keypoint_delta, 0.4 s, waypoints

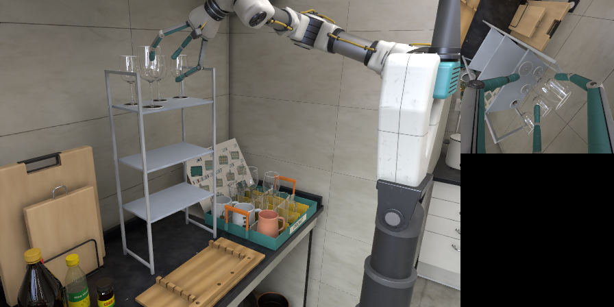R -175 54 1001, -65 64 41, -55 -76 34, 89, tips 0 -51 199, 44 25 200, -44 25 199. Base. Camera 746, 0 31 95, 100 -1 0

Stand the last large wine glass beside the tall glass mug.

R445499547494497500498503494t500500500i500500500m500501500 B500500500
